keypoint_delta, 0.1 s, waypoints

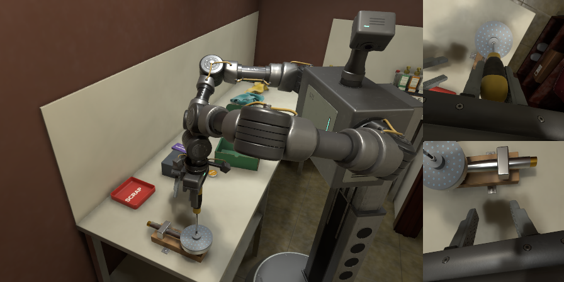R -86 778 845, -15 86 -48, -96 -1 29, 50. L -30 657 697, 0 100 0, -28 0 -96, 29. Base. Camera 908, 1 53 85, 100 -3 0

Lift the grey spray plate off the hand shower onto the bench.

R499501500501499500501500501 L499502500523501529479500472 B500500500
